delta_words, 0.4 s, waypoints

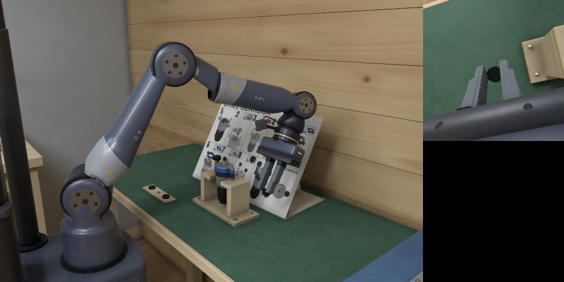R 135 370 858, -39 87 -31, -63 -1 78, 19. Base. Camera 492, 0 28 96, 100 1 0

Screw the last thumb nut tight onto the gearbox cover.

R left 37 up 30 away 5 ccw 37 close 19 B500500500
